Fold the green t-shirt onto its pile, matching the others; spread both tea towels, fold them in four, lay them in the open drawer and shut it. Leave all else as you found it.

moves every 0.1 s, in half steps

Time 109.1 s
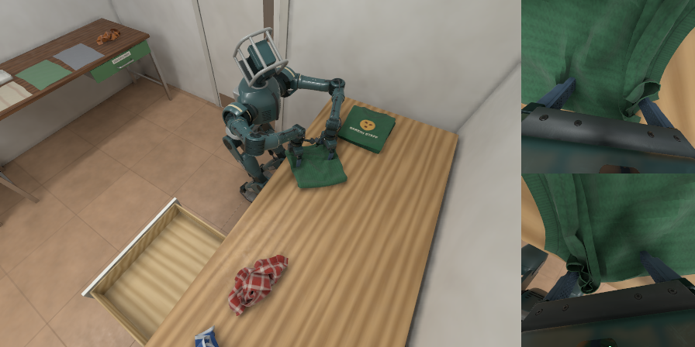C555 R542775463501600500525500403109e489692419 L587776475500600499475501597110e606716548

R487504485498478500500 L477506523504478502500
R487504485500478502500 L477506523504478500500
R487504483500478502500 L477506523504478500500
R489504482500476500500 L475506523504478502500
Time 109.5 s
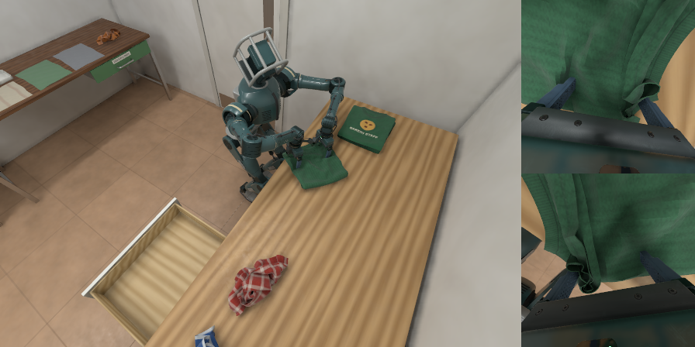C555 R540775460500600500539500408109e486693417 L583776479501600498460502592110e607716550

R489504484500476500500 L475506523504478502500
R489504486500478500500 L473506521504478502500
R491504486500478500500 L473506519504478502500
R491504484500478500500 L471506521504478502500
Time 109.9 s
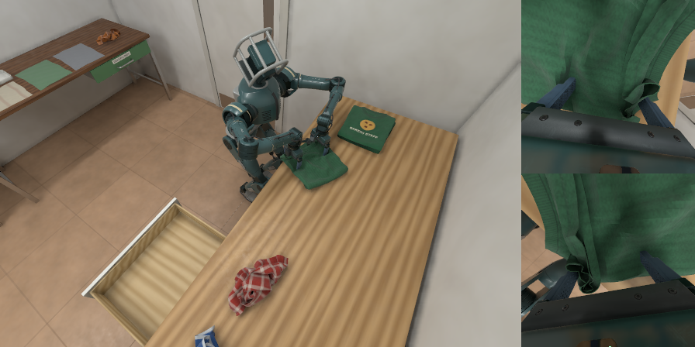C555 R538775458501600501554500416109e482694415 L577776482500600498446502584110e607716552

R491504484498478500500 L471506521504478502500
R491504486498478500500 L471506519504480502500
R493504486500478502500 L471506517504480502500
R493504486500478502500 L471506517504478502500
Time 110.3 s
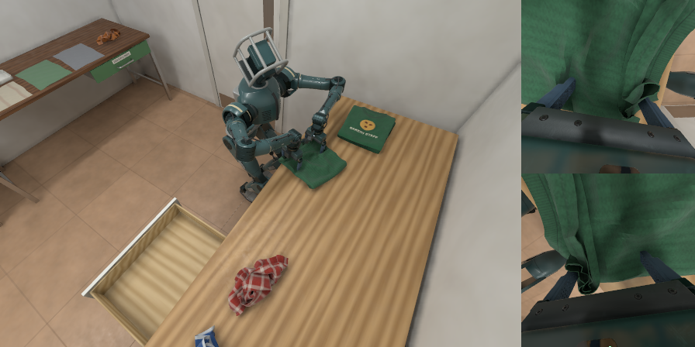C555 R537775455500600500566500425109e479696414 L572776486501600498434502575110e608716552

R495504486500478500500 L469506517504478502500
R495504488500478500500 L469506517504478502500
R495504488500476500500 L467504517504478504500
R497504488500476500500 L467506517504478504500
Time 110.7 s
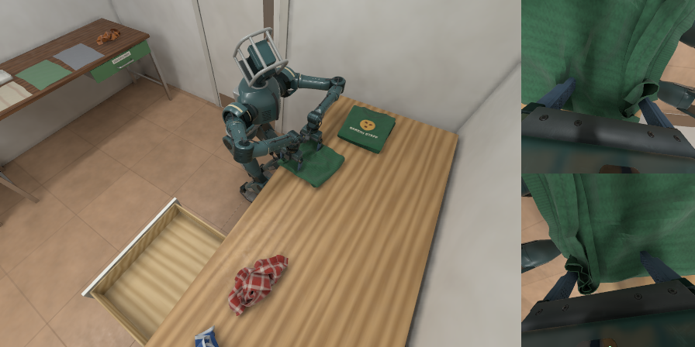C555 R536775453500600500577500436110e477697413 L566776489500600499423501564110e607716552

R498504490500478500500 L469506515504480502500
R496504496500484500500 L473506515504484502500
R492504500500490500500 L477506515504490504500
R490504506500494500500 L481504515
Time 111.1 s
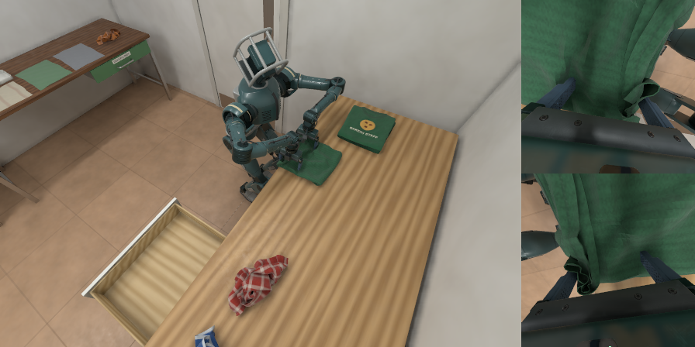C555 R535775452500600500583500444110e475697413 L561776491501600499417501556110e607716551

R488504511 L485506515
R489504515 L487506515
R491504512 L489506515
R492502508 L490504510
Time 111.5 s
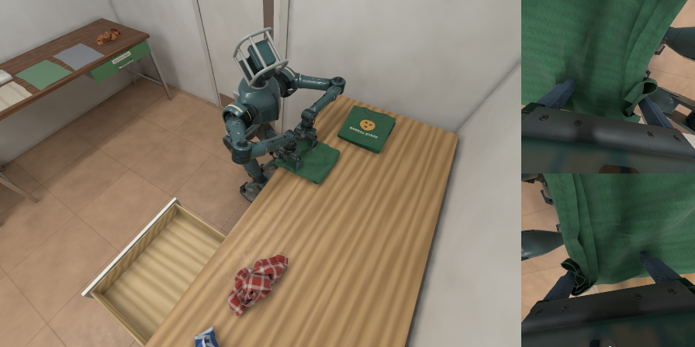C555 R533775455501600500583499444110e475697412 L558776493500600499417501556110e607716551

R496502504
hold
L498506502502500502500
hold
hold
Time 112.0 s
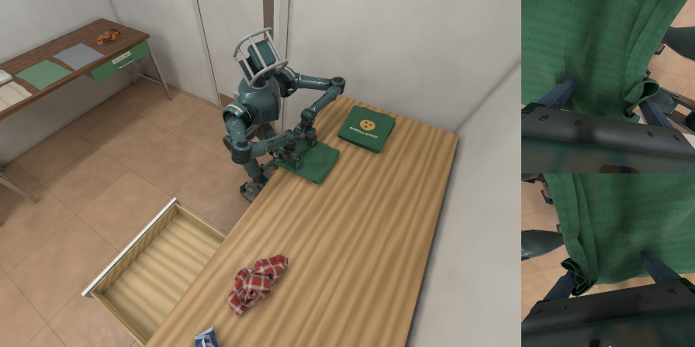C555 R532775455501600500583499445110e475697412 L558776494501600499417501556110e607716551

hold
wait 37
R498486500 L498488502
R498470500 L498470502
R500460500 L498460502
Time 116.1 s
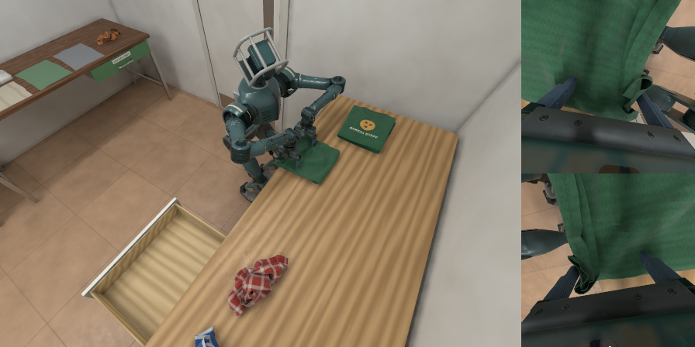C555 R532771455500600500583500445110e474696413 L558772494500600500417500556110e607715551

R500456500 L498458500
R496454502 L496454502
R492454504e486474507 L492454504
R490454506 L490452506
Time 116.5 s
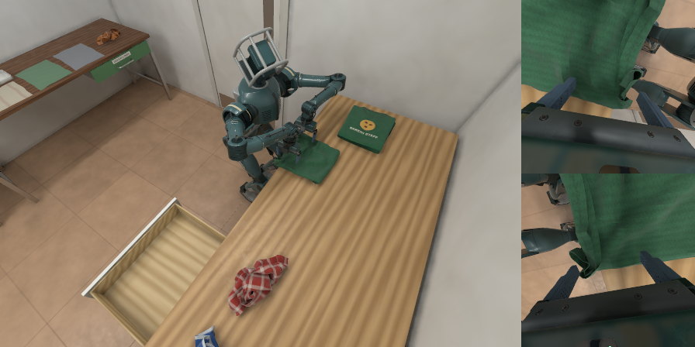C555 R531761455500600500583500445110e471692414 L557762494500600500417500556110e607710551

R490456506 L490456506
R494472504 L492472504
hold
hold
